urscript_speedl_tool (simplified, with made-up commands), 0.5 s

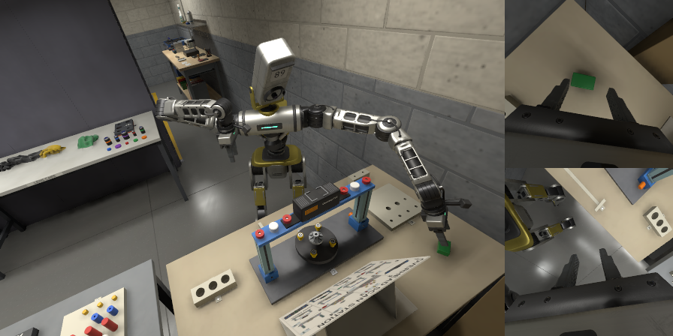R -164 538 783, 0 100 0, -16 0 -99, 39. L 586 830 520, 40 88 -26, -57 1 -82, 69. Base. Camera 1685, -10 61 78, 99 16 0

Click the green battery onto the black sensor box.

right: speedl(in_tool([0.000, 0.000, 0.000, 0.00, 0.00, 0.00]), a=5)
right: rq_move(164)
left: speedl(in_tool([-0.012, -0.014, 0.074, 0.00, 0.03, -0.03]), a=5)
left: rq_move(94)
set_base([0.000, 0.000, 0.000])
